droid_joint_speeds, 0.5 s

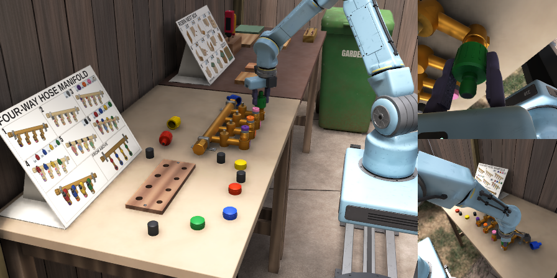R joints 49 33 30 111 -36 49 -153, 479 -218 72, 1 0 -100, -72 -69 -1, 36. Torso joints 494. Camera 204 1311 662, 27 -86 -44, -95 -30 0

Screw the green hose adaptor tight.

[-0.34, -0.10, -0.41, 0.07, 0.34, -0.12, 1.47, 0.60, 0.000]
